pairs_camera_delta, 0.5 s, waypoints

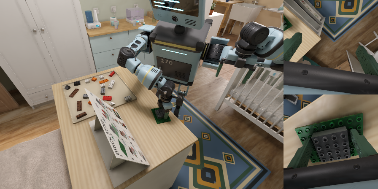R 142 120 944, -3 74 67, 25 65 -71, 76. L 435 -85 696, -2 74 67, 89 31 -32, 110. Base. Camera 1583, 2 -74 -67

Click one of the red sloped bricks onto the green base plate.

R: position x=-2 y=-21 z=-17 rotation rx=+0.0 ry=-1.1 rz=-1.1 grip=+1 | L: position x=+0 y=+0 z=+0 | base forward=+0 left=+0 turn_left=+0.0
